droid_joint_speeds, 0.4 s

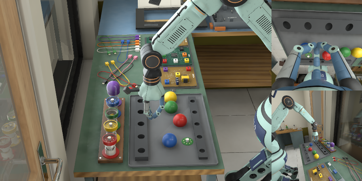R joints -4 26 103 -1 42 123, 475 35 101, 0 0 -100, -47 -88 0, 1, tips 0 -9 147, 7 4 148, -7 4 147. Torso joints 256. Base. Camera 504 1289 1061, 2 -83 -56, -100 0 -3

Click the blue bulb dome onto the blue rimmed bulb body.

[-0.15, -0.12, 0.26, -0.04, -0.14, 0.18, 0.51, 0.000, -0.087, 0.000, 0.078, 0.044, 0.000, -0.075, 0.045, 0.000, 0.000, 0.000, 0.000, 0.000]
